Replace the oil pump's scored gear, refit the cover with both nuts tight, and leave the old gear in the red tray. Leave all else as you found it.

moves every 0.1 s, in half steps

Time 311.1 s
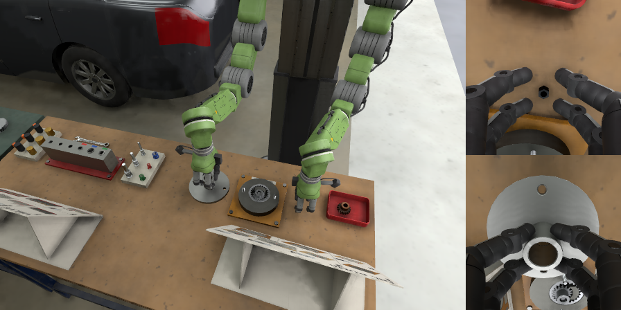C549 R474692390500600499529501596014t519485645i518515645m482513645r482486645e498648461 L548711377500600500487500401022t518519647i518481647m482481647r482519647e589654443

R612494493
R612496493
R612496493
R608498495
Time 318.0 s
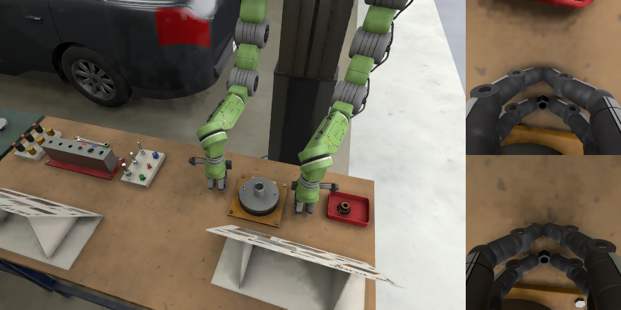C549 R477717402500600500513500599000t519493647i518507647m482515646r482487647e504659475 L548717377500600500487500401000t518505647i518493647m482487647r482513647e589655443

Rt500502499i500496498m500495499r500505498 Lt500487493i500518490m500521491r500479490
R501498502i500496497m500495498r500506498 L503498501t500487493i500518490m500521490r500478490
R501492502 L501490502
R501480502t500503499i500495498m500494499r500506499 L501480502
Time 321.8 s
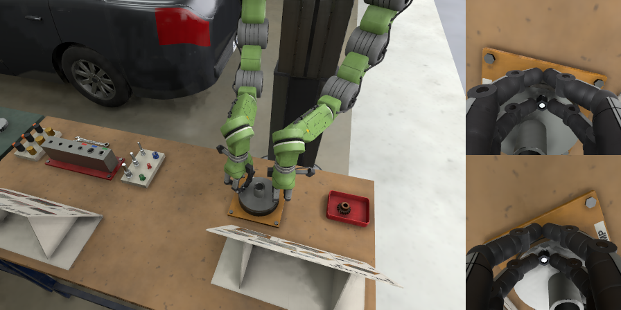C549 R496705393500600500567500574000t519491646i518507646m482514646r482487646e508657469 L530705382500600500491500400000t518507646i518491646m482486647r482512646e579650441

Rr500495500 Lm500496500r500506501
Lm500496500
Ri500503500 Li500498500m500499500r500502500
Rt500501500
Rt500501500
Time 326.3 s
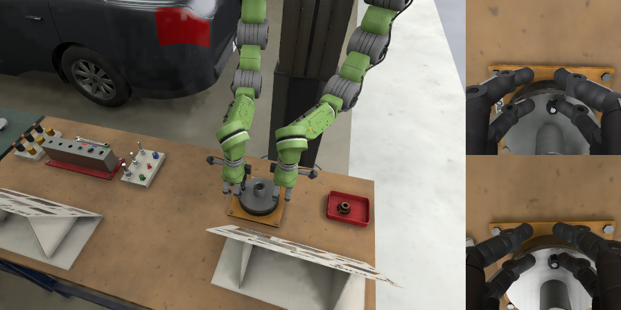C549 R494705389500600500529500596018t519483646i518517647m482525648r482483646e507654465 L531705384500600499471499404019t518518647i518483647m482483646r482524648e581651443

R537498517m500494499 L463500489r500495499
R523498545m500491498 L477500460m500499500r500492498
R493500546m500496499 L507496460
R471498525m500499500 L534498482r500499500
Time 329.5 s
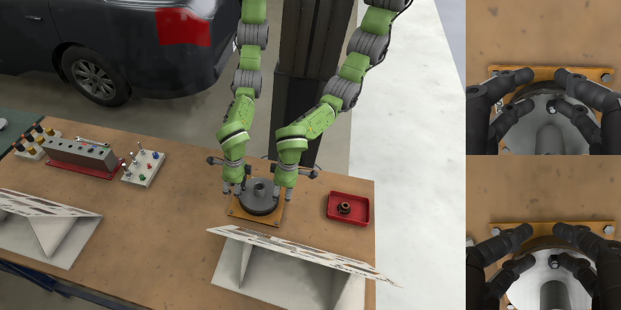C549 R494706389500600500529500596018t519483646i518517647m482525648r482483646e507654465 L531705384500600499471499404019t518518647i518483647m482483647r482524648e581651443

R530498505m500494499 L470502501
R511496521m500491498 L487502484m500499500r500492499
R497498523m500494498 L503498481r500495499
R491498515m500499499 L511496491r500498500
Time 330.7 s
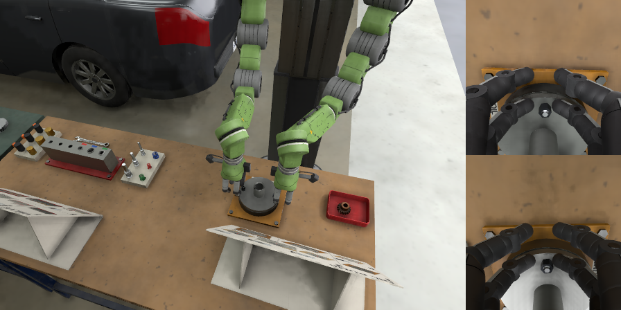C549 R492706391500600500529500596018t519483646i518517647m482517646r482483647e507655467 L532706382500600500471500404019t518518647i518483647m482482647r482518646e581651441

R515498479 L489500526
R536498487 L468500517
R538500514m500495499 L463500489r500495499
R524500542500502500500m500492499 L479500459r500492499
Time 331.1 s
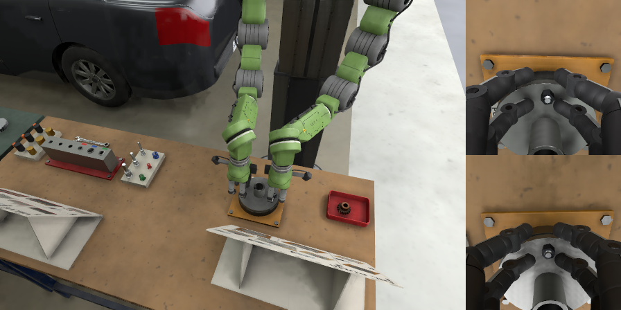C549 R497706391500600500529500596018t519483646i518517647m482519647r482483647e508655466 L527706382500600500471500404019t518518647i518483647m482482647r482518647e578650441

R495500545m500497500 L507498458
R471498523 L534496482r500499500
R463500489 L544498517m500506499r500501500
R479500459r500509498 L528500542m500510498
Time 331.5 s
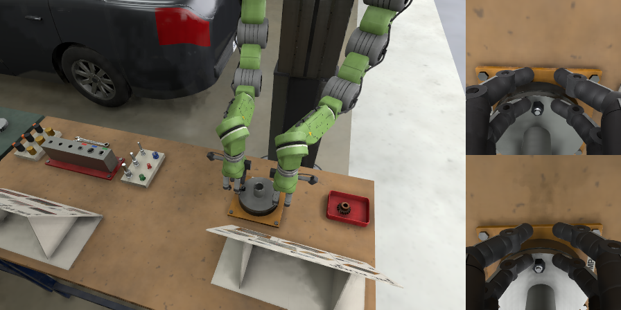C549 R492706393500600500530500595018t519483646i518517647m482517647r482481647e507656469 L532706381500600500471500404019t518518647i518483647m482481647r482517647e580649439

R509498458r500504499 L496502543
R533498480r500501500 L470500521m500501500
R539500516r500499500 L463500489
R525502544m500491498 L477500460m500499500r500492498
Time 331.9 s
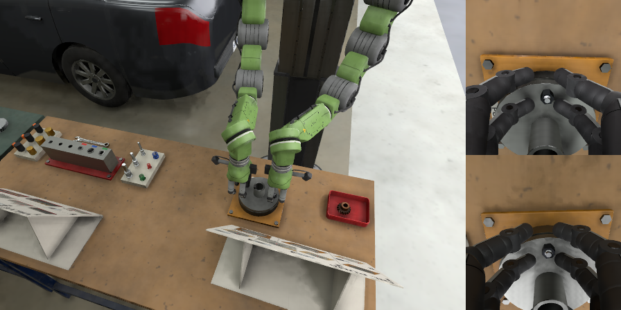C549 R497706391500600500530500595018t519483646i518517647m482519647r482483647e508654465 L527706382500600500471500404019t518518647i518483647m482483647r482519647e578650441

R495500545m500497499 L507498460
R471498523 L534498482r500499500
R465500488 L543498515m500506499r500501500
R479500459m500501500r500509498 L528500542m500510498
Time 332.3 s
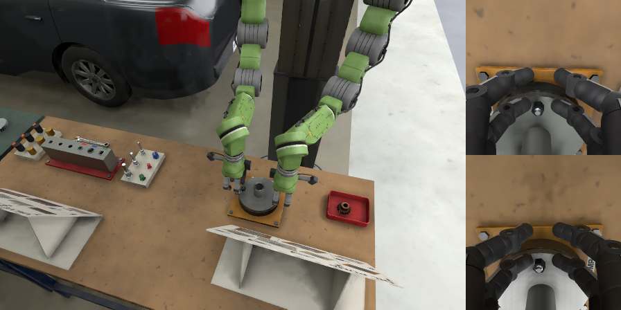C549 R493706393500600500530500595018t519483646i518517647m482517647r482481647e507656469 L532706381500600500471500404019t518518647i518483647m482481647r482517646e580649439

R509498458r500504499 L496500543m500504499
R533498480r500501500 L470502521
R539500516m500494499 L463502489m500499500r500495499
R525500544m500491498 L477500460r500492498
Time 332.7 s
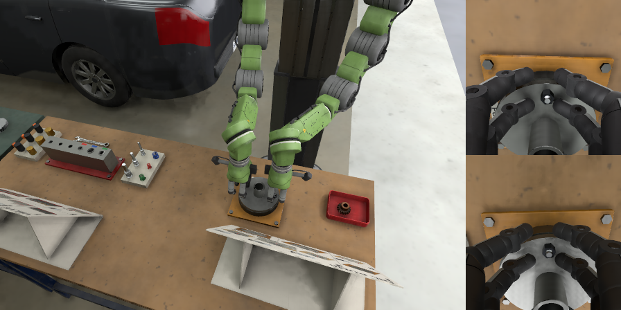C549 R498706391500600500530500595018t519483646i518517647m482519647r482483647e508654465 L527706382500600500471500404019t518518647i518483647m482483646r482518646e578649441

R493500546m500496499r500499500 L507498460
R471498523m500499500 L534496482r500499500
R465500488r500506498 L543498515m500505499r500501501
R477500460m500501500r500509498 L528500542m500510498
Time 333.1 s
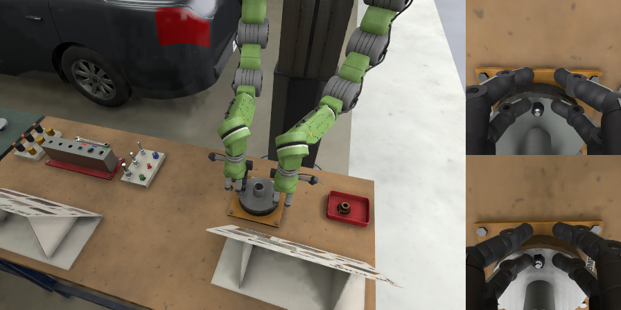C549 R493706392500600500529500596018t519483646i518517647m482517647r482481647e508656469 L532706380500600500471500404019t518518647i518483647m482481647r482517647e580649439

R498498460r500506499 L494500544m500504499r500501500
R529500482r500501500 L466500523m500501500
R537500517m500493499 L461502488
R525500544m500491499 L477502460r500492498
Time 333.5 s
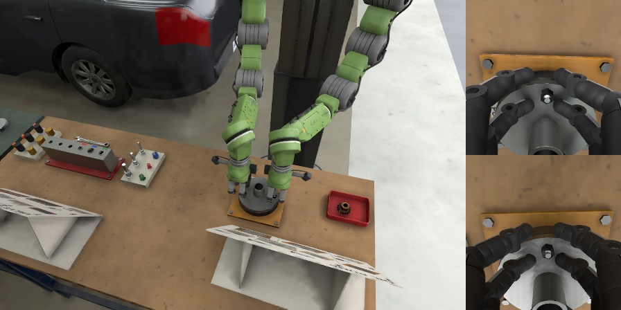C549 R497706392500600500530500595018t519483646i518517647m482519647r482484646e508654466 L527706382500600500471500404019t518518647i518483647m482483647r482518646e578649441

R494500544m500496500 L509498459
R473498524m500499500 L533496480r500499500
R475500502m500501500 L536498503
R492500482r500509498 L523500519m500511498r500501501
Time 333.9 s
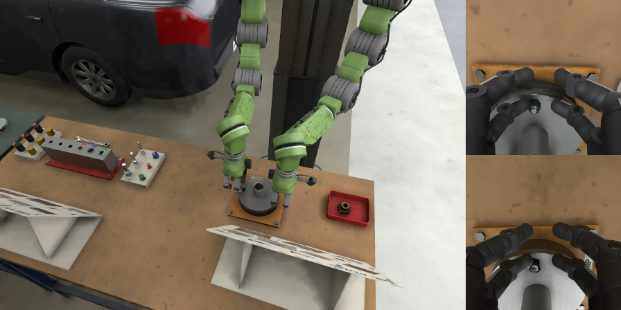C549 R493706395500600500530500595018t519483646i518517647m482517647r482481647e508656470 L530706379500600500471500404019t518518647i518483647m482479647r482517646e579648438

R508498477r500505499 L502500521m500508498
R513500488r500501500 L492500512m500502499r500501500
R508500499r500499500 L492500506
hold
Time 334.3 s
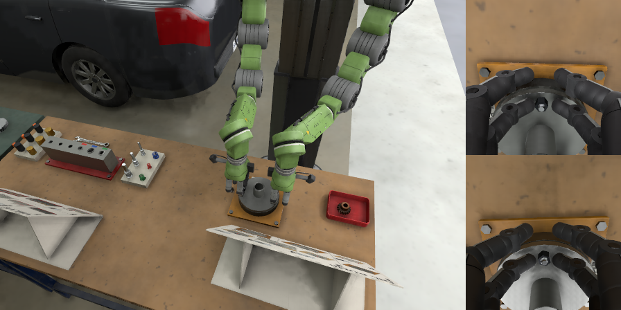C549 R495706392500600500530500595018t519483646i518517647m482517647r482483646e508655467 L530706381500600500471500404019t518518647i518483647m482483646r482517646e579649440

hold
hold
hold
R503500501
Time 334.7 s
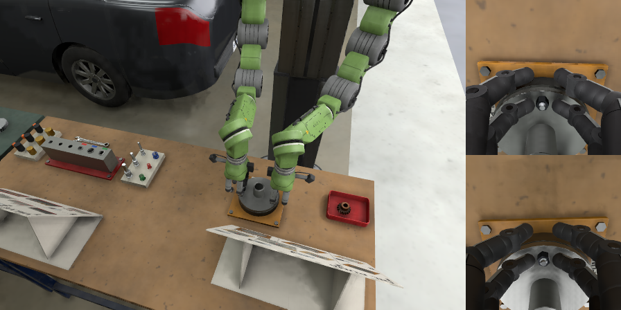C549 R495706392500600500530500595018t519483646i518517647m482517647r482483646e508655467 L529706381500600500470500404019t518518647i518483647m482483646r482518646e579649440

L503496501
hold
L503496501
hold
L501498502
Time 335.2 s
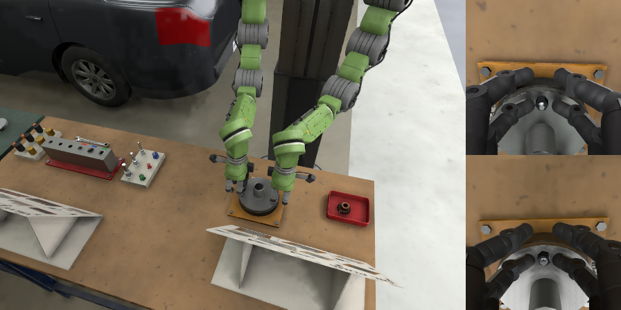C549 R495706392500600500530500595018t519483646i518517647m482517646r482483646e508655467 L530706381500600500471500404019t518518647i518483647m482483646r482518646e579649440

hold
R500498500500488500500t500504500i500495500m500495500r500504500 L502498504500484500500t500494500i500506500m500504500r500495500
R499498498500466500500 L502498510500452500500
R500496496500458500500t500504500i500495500m500495500r500505500 L502500514500426500500t500494500
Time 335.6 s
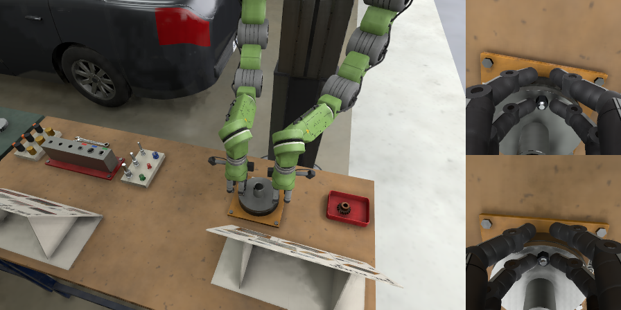C549 R495706391500600500515500599011t519486646i518513647m482514647r482485646e508655467 L530706382500600500493500400009t518512647i518487647m482485646r482514647e579649441

R501496497498474501500t500504500i500495500m500495500r500505500 L500500515500416500500t500496500i500504500m500499500r500495500e503502507
Rt500501500i500497499m500498499r500502499 L501500513500430500500t500496498i500506497m500506498r500495498e500504504
R501498502500500500500t500507497i500488495m500487495r500512495 L501498508500464500500t500492495i500513493m500514494r500487494
R502498504500512500500t500513493i500480489m500478488r500522489 L501498502500500500500t500489494i500518491m500520492r500482491
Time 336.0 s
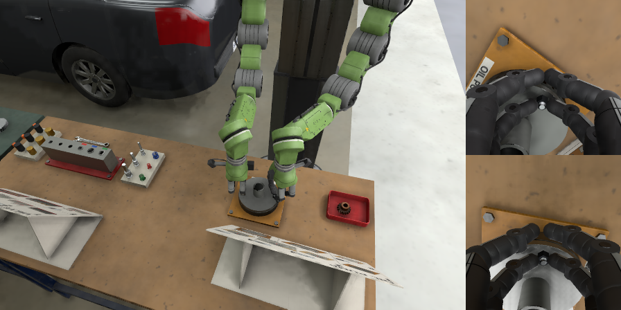C549 R495706391500600500509500600000t519491645i518505644m482512647r482487646e508654467 L530706384500600500531500405000t518507644i518494644m482487646r482511646e580650442

R503498507500534500500t500514493i500479488m500475487r500525487 L501498497500532500500i500514493m500519491
R504498509500552500500t500509495i500486492m500479489r500521489 L502498495500552500500t500497499i500505498m500510496r500491496
R505498511500560500500t500501499i500497498m500489495r500511495 L501498493500560500500t500502501i500497501m500502499r500498499
R505498511500560500500t500495501i500505502m500497499r500503499 L501500493500560500500t500503501
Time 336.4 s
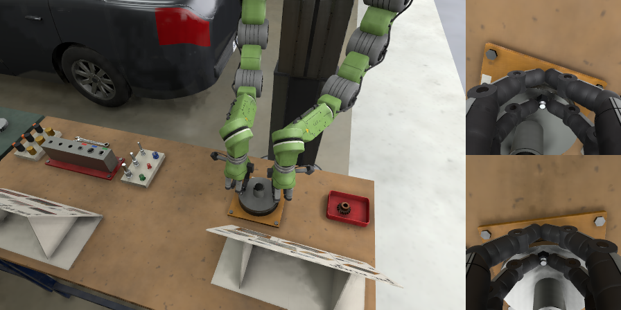C549 R495706393500600500544500590000t519491644i518504643m482512646r482488646e508656468 L530706382500600500495500400000t518508645i518494644m482487646r482512646e580649441

R506498510500560500500 L501500493500560500500
R506498508500560500500t500497501 L499500492500560500500t500498499i500502499m500507498r500493498
R508498508500558500500t500506498i500492496m500485494r500514494 L499500492500560500500t500497499i500504499
R507498506500548500500t500517492i500478487m500472485r500527485 L500500494500548500500t500497499
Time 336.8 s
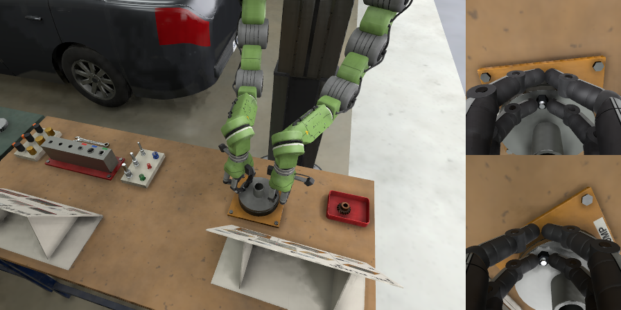C549 R496706394500600500577500563000t519491644i518504643m482512646r482487646e508657469 L529705380500600500454500411000t518508645i518494644m482487646r482512646e579649439

R504498505500526500500t500523487i500470479m500463476r500536477 L501500497500526500500i500502500
Rt500517490i500477484m500467479r500533480 Lt500501501i500498501m500503499r500497499
Rt500510495i500486492m500477488r500520490
Rt500502498i500496498m500487494r500512495 Lt500498499i500502499m500506498r500494498
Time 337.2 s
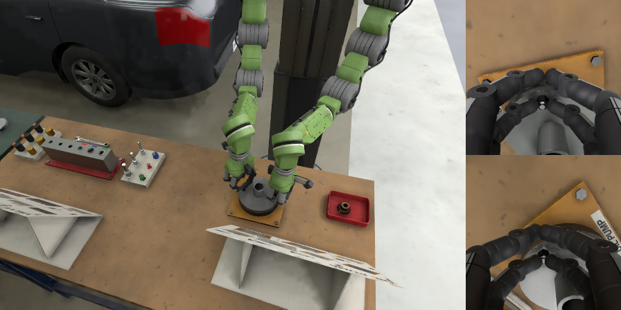C549 R497705394500600499582500558000t519492643i518503642m482509645r482491644e509657470 L529705380500600500448500415000t518509646i518493645m482487646r482512646e578649439

Rt500495501i500505502m500497499r500502499
Rt500494502i500507503m500499500r500500501
Lr500494497
Rt500496501i500506502m500501500r500498501 Lt500501500i500499500m500504499r500496498
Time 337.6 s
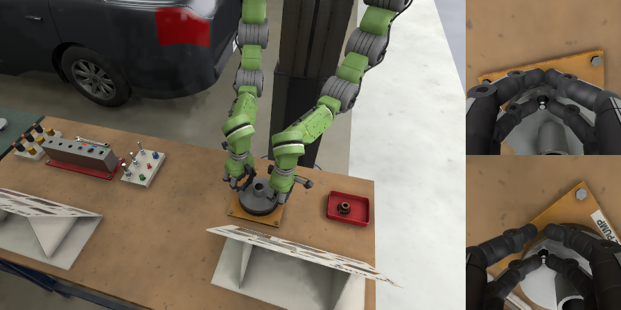C549 R497705394500600499582500558007t519487645i518509645m482509645r482491645e509657470 L529705380500600500448500415000t518508645i518494644m482487646r482512646e578649439

Rt500492501i500511502m500509501r500491501 Lt500510501i500490501m500495500r500505500
Rt500486501i500517502m500516502r500483502 Lt500518502i500481502m500487501r500513501
R501504502t500487501i500517501m500518502r500483502 Lt500518502i500480502m500485501r500515501
Rr500488501 Lr500512501
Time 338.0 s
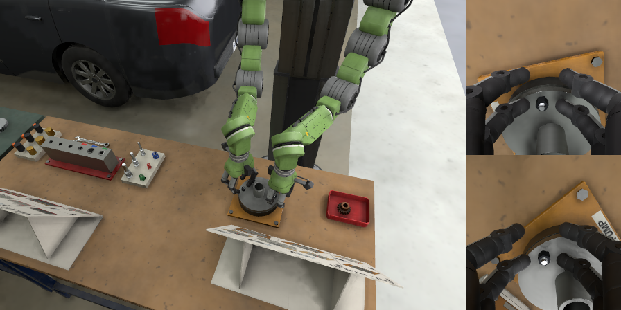C549 R497706394500600500582500558037t519473646i518526647m482524647r482476646e509657470 L529706380500600501448501415033t518525647i518476646m482475647r482524647e578649439

Ri500505500 L502496504498500501500
Rr500498500
L502498504
Rt500501500
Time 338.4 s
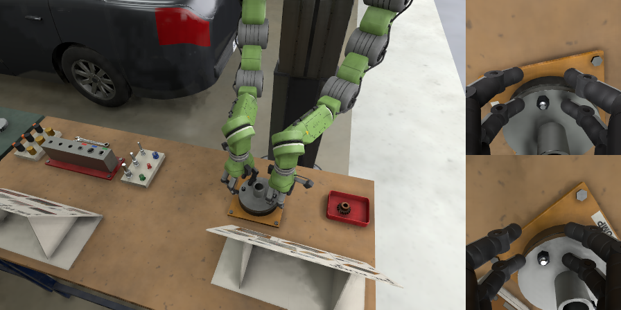C549 R497706395500600500581500558041t519471647i518528647m482528647r482472647e509657470 L529706380500600500448500415040t518528647i518472647m482472647r482528647e579649439

hold
R501492502 L500492500
R501480502 L501480502
R501474502 L501474502
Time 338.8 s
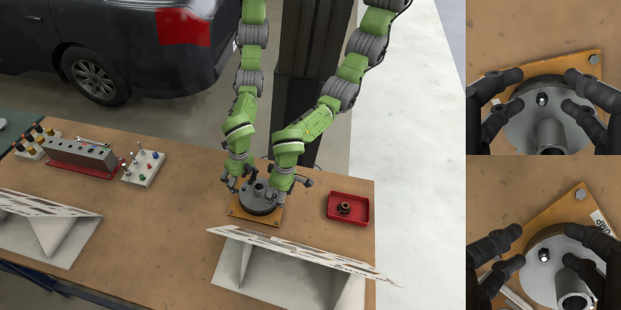C549 R497703394500600500581500558041t519472647i518528647m482528647r482472647e509657470 L529703380500600500448500415040t518528647i518472647m482472647r482528647e578649439

R501476502 L503476503
R503484501 L501484502
L501492502
hold
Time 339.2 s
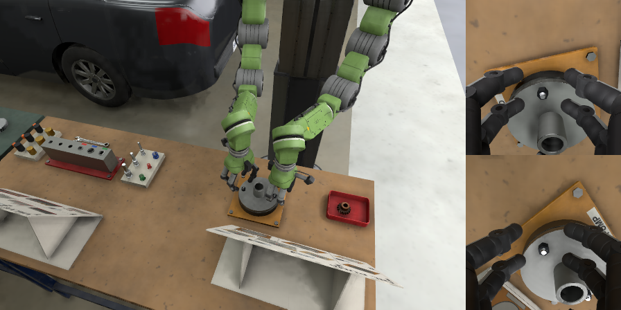C549 R497701394500600500581500558041t519472647i518528647m482528647r482472647e509656469 L529701380500600500448500415040t518528647i518472647m482472647r482528647e578648439

hold
hold
hold
R502496504
R502494504
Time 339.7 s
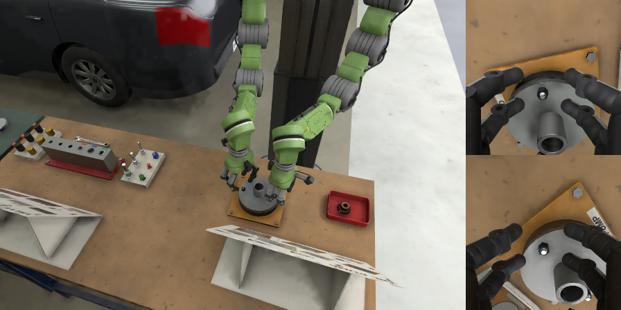C549 R497701394500600500581500558041t519472647i518528647m482528647r482472647e509656469 L529701380500600500448500415040t518528647i518472647m482472647r482528647e578648439

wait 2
L501498502
hold
R501498502
Rt500493502i500506502m500506502r500493502
Rt500479504i500521504m500521504r500478504
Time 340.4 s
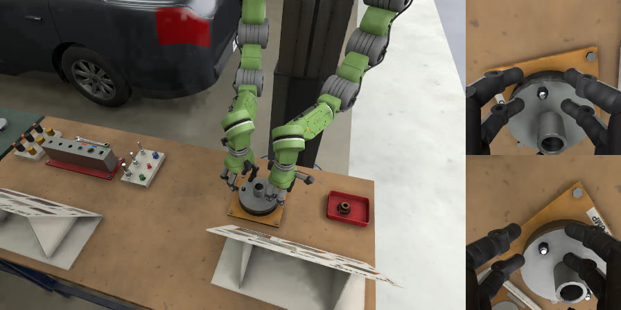C549 R497700394500600500581500558048t519468648i518532648m482531648r482469648e509656469 L529701380500600500448500415040t518528647i518472647m482472647r482528647e578648439

Rt500464502i500533502m500534502r500466502
Rt500463498i500536498m500537498r500464498
Ri500527496m500527496r500473496
Rt500488497
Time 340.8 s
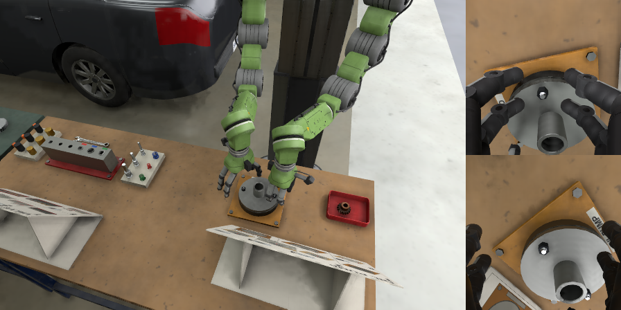C549 R497700394500600500581500558126t519428647i518570648m482571648r482429648e509656469 L529701380500600500448500415040t518528647i518472647m482472647r482528647e578648439

hold
hold
hold
R501482502500502500500t500506500i500497500m500498500r500503500 L505482502
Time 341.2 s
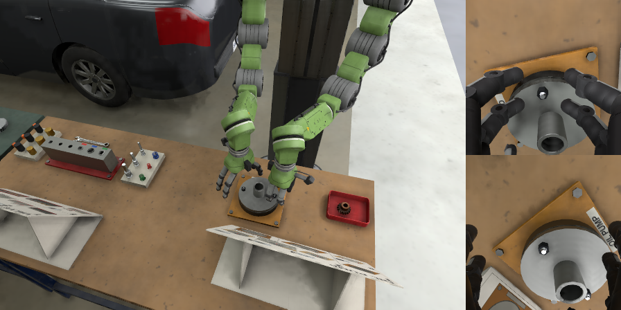C549 R497700395500600500581500558126t519426647i518573647m482573647r482426647e509656469 L529700380500600500448500415040t518528647i518472647m482472647r482528647e578648439

R495462504500504500500t500512500i500492500m500492500r500508500 L513468499
R476448516500516500500t500512500i500488500m500489500r500512500 L539462490500498500500
R451444529500532500500t500509500i500489500m500489500r500511500 L572470481500494500500
R426460541500546500500t500506500i500489500m500490500r500511500 L595476474500492500500
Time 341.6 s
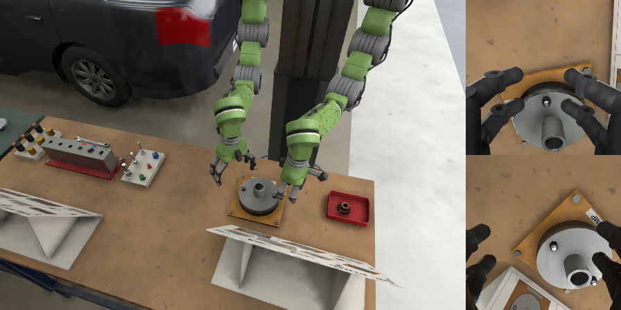C549 R489690398500600499590500544104t519440647i518560647m482561647r482439647e507653470 L539693377500600499450499413040t518528647i518472647m482472647r482528647e582647439

R408484551502556499500t500505500i500489500m500490500r500511500 L605484472502494499500
R400498556502562499500t500505500i500489500m500490500r500511500 L609488470502494499500
R399500554503564501500t500506500i500489500m500490500r500511500 L608490469500492500500
R399498554503564501500t500507500i500489496m500490498r500511496 L606490469499492498500e537508491
